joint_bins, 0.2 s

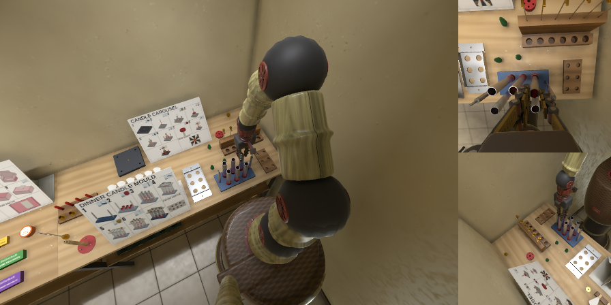R joints 15 5 44 108 0 22 -15, 437 -107 1003, 1 0 -100, 0 -100 0, 22. Torso joints 378. Base. Camera 37 162 1853, 45 -21 -87, -43 -90 0

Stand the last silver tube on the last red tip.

128 128 128 128 128 128 128 24 128 128 128 128
